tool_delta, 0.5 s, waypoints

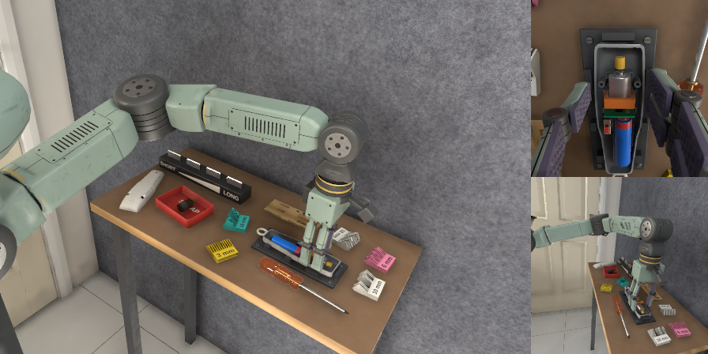R 156 560 620, 0 100 0, -54 0 -84, 53. Camera 1406, 5 55 84, 100 -9 0

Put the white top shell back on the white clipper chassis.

R445505470500500517500
